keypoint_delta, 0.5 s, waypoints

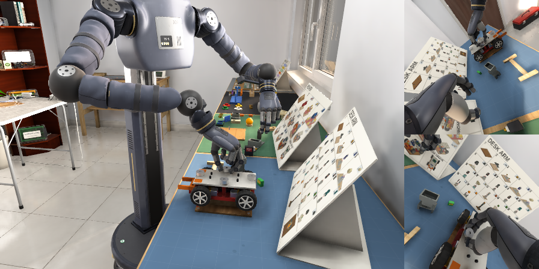R 69 363 737, -1 100 0, 99 1 -15, 17, tips 15 33 123, 24 66 125, 6 63 125, -10 42 56, -22 42 51. L 231 321 988, 0 100 0, 7 0 100, 37, tips 14 -20 125, 23 -73 125, 7 -73 125, -10 -40 66, -21 -39 59. Base. Camera 1216, 0 33 94, 100 0 0

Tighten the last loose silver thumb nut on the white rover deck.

R503501501530500515473500487t503517494i499491497m499493498r500501499l500500500 L501500500500500505499500496t500500500r500500500l500500500 B500500500
